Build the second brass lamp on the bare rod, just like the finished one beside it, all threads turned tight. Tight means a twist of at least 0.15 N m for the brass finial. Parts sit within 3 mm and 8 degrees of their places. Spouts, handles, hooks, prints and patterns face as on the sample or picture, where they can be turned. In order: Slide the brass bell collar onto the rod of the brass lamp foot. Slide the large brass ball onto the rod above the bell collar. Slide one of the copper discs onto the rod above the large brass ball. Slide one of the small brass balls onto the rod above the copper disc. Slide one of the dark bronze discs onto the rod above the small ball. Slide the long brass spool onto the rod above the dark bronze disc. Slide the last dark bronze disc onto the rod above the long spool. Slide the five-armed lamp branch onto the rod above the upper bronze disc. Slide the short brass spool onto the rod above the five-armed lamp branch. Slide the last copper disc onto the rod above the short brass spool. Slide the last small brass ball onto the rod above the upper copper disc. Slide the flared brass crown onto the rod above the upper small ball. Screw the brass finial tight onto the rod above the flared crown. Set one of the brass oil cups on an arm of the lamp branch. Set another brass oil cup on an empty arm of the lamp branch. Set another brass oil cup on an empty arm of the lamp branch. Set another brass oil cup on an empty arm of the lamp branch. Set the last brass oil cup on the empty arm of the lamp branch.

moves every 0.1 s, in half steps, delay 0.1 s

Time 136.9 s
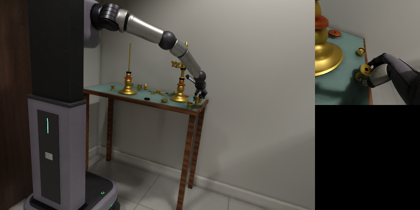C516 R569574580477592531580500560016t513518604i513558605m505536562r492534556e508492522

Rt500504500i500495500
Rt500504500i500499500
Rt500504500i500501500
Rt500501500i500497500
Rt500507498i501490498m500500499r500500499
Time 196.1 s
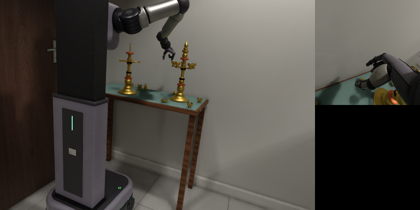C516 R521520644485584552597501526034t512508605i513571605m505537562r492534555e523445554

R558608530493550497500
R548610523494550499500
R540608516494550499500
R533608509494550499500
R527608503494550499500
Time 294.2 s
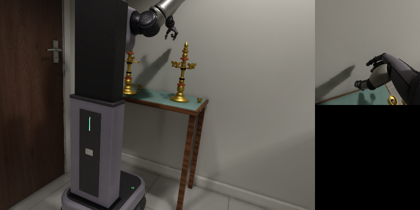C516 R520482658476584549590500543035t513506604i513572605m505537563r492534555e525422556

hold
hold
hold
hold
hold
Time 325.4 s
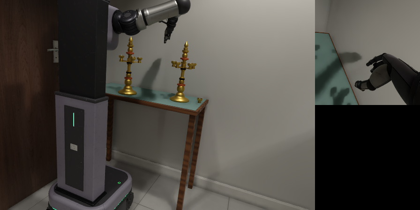C516 R514490646488599500498500600035t512506604i512572605m505536562r492534555e525446548

R642544476500510503500
R640548470500512503500
R638550467500512503500
R636554463501512504500
R633556460501514504500
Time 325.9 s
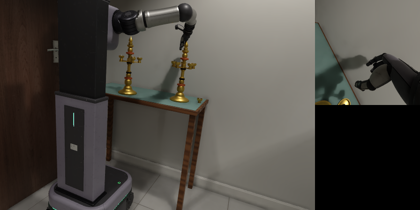C516 R543499641485599501505500600035t512506604i512572605m505536562r492534555e528455547

R631562457501514504500
R626568453501516502500
R618576449501516502500
R612582443501518502500
R600592440501518504500
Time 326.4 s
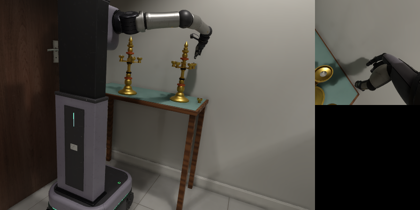C516 R569512633481598503514500599035t512506604i512572605m505536562r492534555e529462551

R584602436501520504500
R565614432501522504500
R547622431502524503500
R525628428502524503500
R507632429502524503500
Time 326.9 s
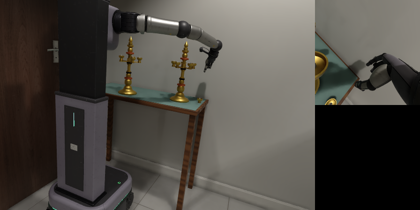C516 R585534621478597506528500596035t512506604i512572605m505536562r492534555e529475557

R489634432501522504500
R476632434501522504500
R466626441501520504500
R462614449502518503500
R465592461502514503500
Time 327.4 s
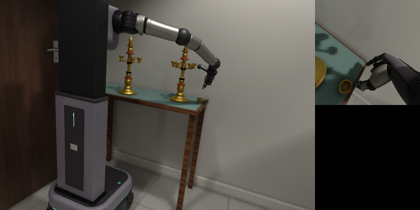C516 R584560608476597511542500591035t512506604i512572605m505536562r492534555e529485548

R473570472501510502500
R481542484
hold
hold
R497500500
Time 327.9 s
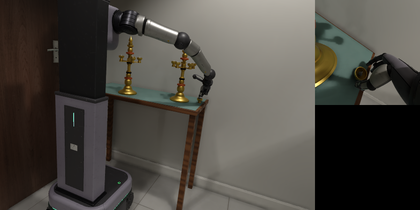C516 R580574602476596514548500588035t512506604i512572605m505536562r492534555e529490545

hold
hold
R497506502t500502500i500498500
R493512505t501507500i501494500m500500499r500500499
R495516506t500504500i500496500m500501500r499500500
R496516505t500511500i500490500r499500500
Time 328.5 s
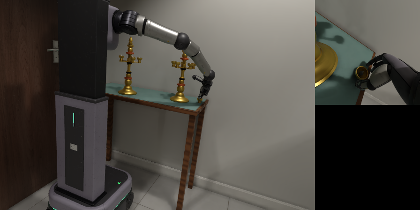C516 R579576602476596513548500588032t512508604i513569605m505536562r492534555e528490545

R497512502t500511500i500488500m500500501r500500501
Rt500511500
Rt501503500i501496500m500500499r501500500
Rt501509498i502490497m500500497r500500497
Rt501515497i502484496
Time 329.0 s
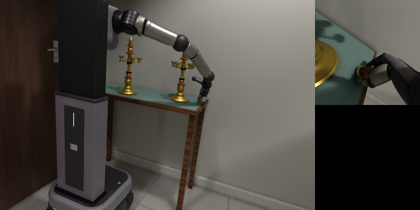C516 R579578603476596514548500588021t513516605i512562606m506537562r492534556e528493547

Rm500500497
R499496498t501517496i502483496m500500497r500500498
R511482488r500500498
R527462476m500500497r500500498
R537434476r500500498
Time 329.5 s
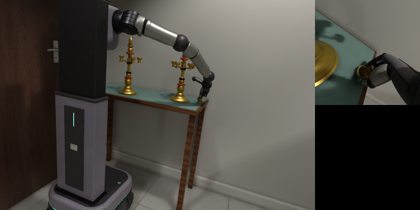C516 R579577602476596513548500588020t513517604i513561605m506537558r492534552e528492547

R533420484e509468479
R503442505m500500498r500501498
R472480522500498500500
R461514525
R465530517500500500500m500501498r500501498
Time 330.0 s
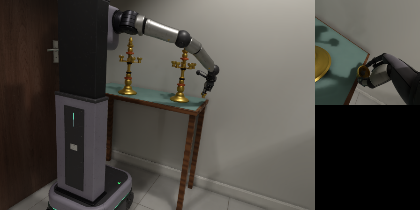C516 R583567601476596513548500588020t513517604i514561605m506537555r492535549e529487543

R477526506500502500500
R488516501
hold
hold
hold
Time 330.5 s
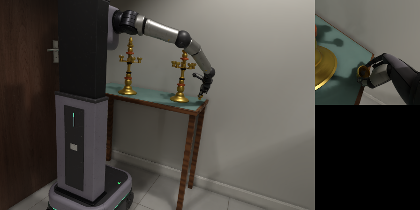C516 R579572603476596513548500588020t513517604i514561605m506538553r491536547e529488543

hold
hold
R497496500
R497494500
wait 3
B499500500
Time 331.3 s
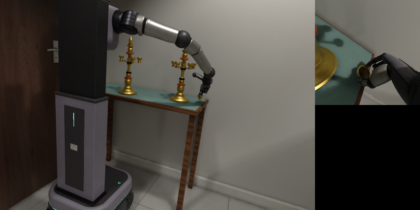C516 R579572603476596514548500588020t513517604i514561605m506538553r491536547e529488543

B490500500
B475500500
B462499500
B457499500
R497494495 B463500500
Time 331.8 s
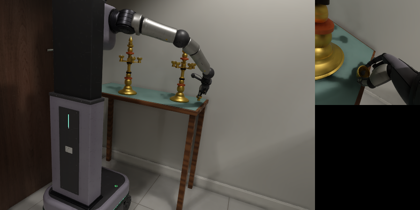C516 R575572592476596513548500588020t513517604i514561605m506538553r491536547e526487534

B478500500
hold
Rt503516496r500501500
hold
hold
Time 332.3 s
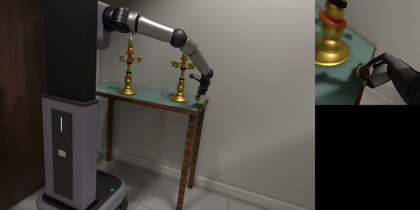C516 R572572585476596513548500588020t513517604i514561605m506538553r491536547e522488525

hold
hold
hold
hold
R487500499500508500500
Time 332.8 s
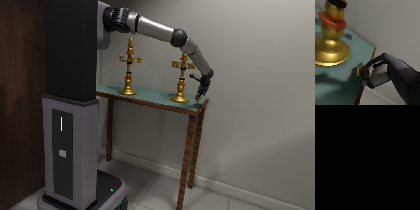C516 R572572585476596514548500588020t514517604i514561605m506538553r491536547e522488524

R474502498500518500500
R465504495499530498500
R459508494499540498500
R458508495500546500500
R454508498501546502500
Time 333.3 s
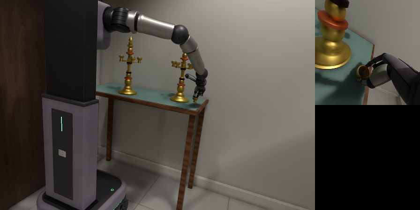C516 R567573584479596516562500578020t514517604i514561605m506538553r491536547e522484519

R451504500503546500500
R448500500503546500500
R443492496500548500500
R437484493499550498500
R427472493497550500500
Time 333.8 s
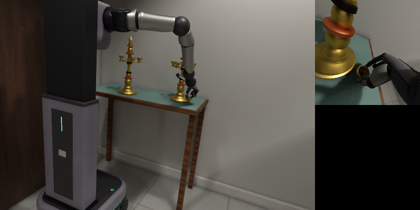C516 R556574585484596524584500555020t514517604i514561605m506538553r491536547e523474521

R411462494497552500500
R397448499497550500500e488432542
R384434506497546500500
R379424512497542500500t500516497
R377416516497536500500
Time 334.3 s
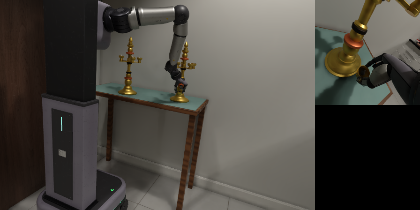C516 R538565586493596528597500523020t514517604i514561605m506538553r491536547e521460531

R379412519497532500500
R380408521499528498500e473446538
R384406523500526500500t502517496i501483496
R385404524500526500500
R386404526500524500500
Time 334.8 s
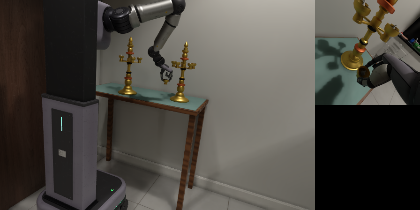C516 R515547590500596528600500501020t513516604i513561605m506538553r491536547e516447539

R386404526498522501500
R387404528498520501500
R387402528498520501500
R389402529500518500500
R387404530500518500500
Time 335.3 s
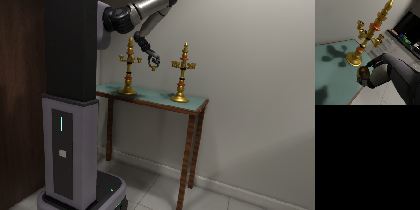C516 R493528596504596527599500486020t513517604i512561605m506538553r491536547e507436549

R385406532500518500500e433456544
R383408531498518501500
R380410531498516501500
R377414530500514503500
R373424531501512502500
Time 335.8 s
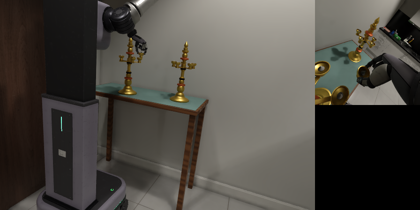C516 R471509602508596526597499474020t513517604i512561605m506538553r491536547e493427558

R368438531500510500500
R370468528
R380504523498500501500
R400544514500494503500
R424572507501488502500
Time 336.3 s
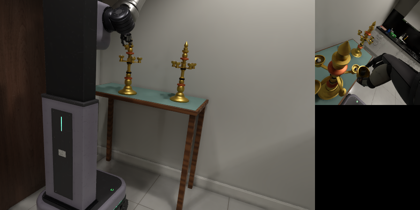C516 R446502608509596526595499469020t513517604i512561605m506538553r491536547e474423568

R451580500501488502500
R472572498500490500500
R486550498
R494528499
hold
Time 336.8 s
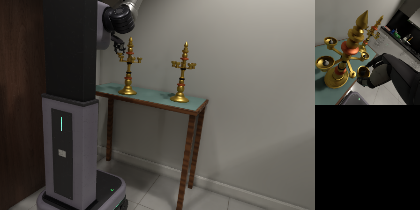C516 R438515608507596526597499475020t513517604i512561605m506538553r491536547e464429577

hold
R499500498
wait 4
Rt500517496
R500500500
hold
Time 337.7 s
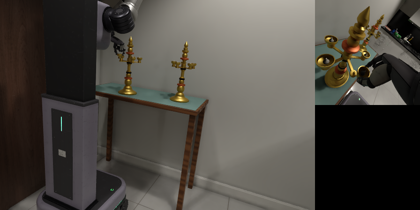C516 R438516608507596526597500476020t513517604i512561605m506538553r491536547e464430578

hold
hold
R503498508
R507500517503500500500
R510504525
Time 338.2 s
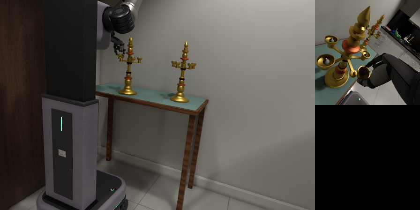C516 R438517608507596526597500476020t512517604i512561605m506538553r491536547e464430578

R510508525
R505512518
R501514509t502513497i502487497
R500516503t501504499i501496499
R499514498t500499500i500501500
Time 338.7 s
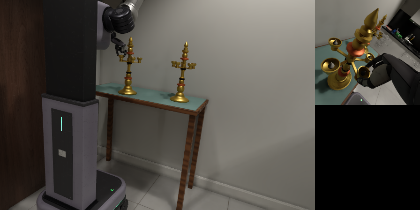C516 R439518612507596527597500476020t512517604i513561605m506538553r491536547e464431579

R499510498t500498500i500502500
Rt500497500i500503500
Rt500496500i500504500
Rt501496500i500505500m500499504r500499504
Rm500500505
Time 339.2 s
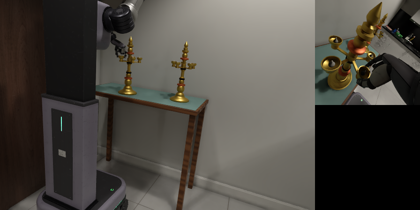C516 R439520612507596528597500476026t512513604i513565605m506538553r491536547e464432580

Ri500502500m500500505r500499504
R499496498m500500505r500499504
R494480492m500499504r500499504
R490462482500498500500t500496500i500504500m500499504r500499503
R482442464t500493500i500507500r500499502
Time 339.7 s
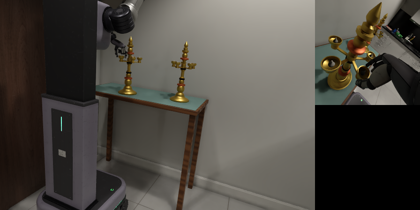C516 R439520612507596527597500476030t513510604i513568605m506537560r492535553e464432580

R475432447
R472436436i500504500
R473448434
R476464441
R481478452500502500500
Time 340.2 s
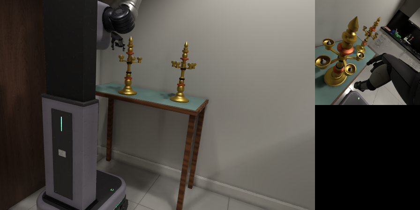C516 R435508602506596528597500477040t512504604i513575605m506536562r492534555e465425574

R488488469
hold
hold
hold
hold
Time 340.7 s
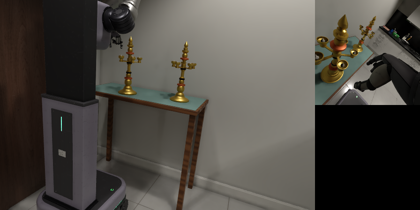C516 R433506596507596528597500476040t512503604i513575605m506536562r492534555e464423571

hold
hold
hold
hold
hold
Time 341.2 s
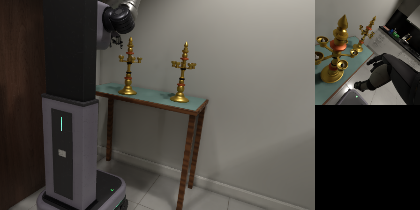C516 R433506596507596528597500476040t512503604i513575605m506536562r492534555e464423571

hold
hold
hold
hold
hold
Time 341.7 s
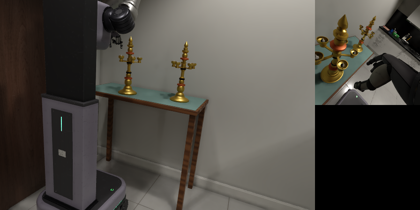C516 R433506596507596528597500476040t512503604i513575605m506536562r492534555e464423571

done
